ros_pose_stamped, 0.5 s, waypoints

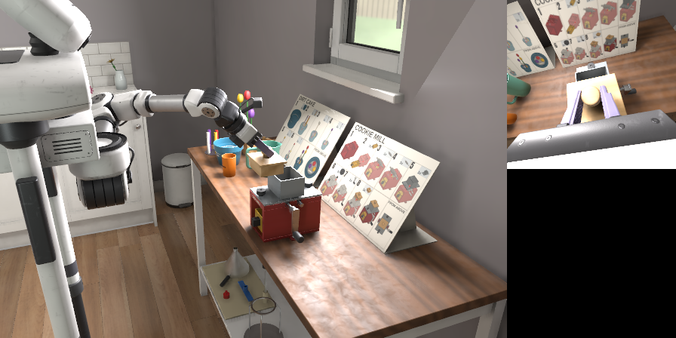R 703 106 273, 70 -1 -71, -2 -100 0, 31. Base. Camera 221 -988 716, 34 86 -39, 93 -38 -1
pose: {position: {x: 0.7031, y: 0.1065, z: 0.2734}, orientation: {x: 0.925, y: -0.008, z: 0.380, w: 0.001}}
gripper: {position: 0.0311}
base: {forward: 0.0000, left: 0.0000, turn_left: 0.000}

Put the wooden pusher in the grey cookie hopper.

pose: {position: {x: 0.7619, y: 0.1062, z: 0.2668}, orientation: {x: 0.921, y: -0.012, z: 0.388, w: 0.003}}
gripper: {position: 0.0000}
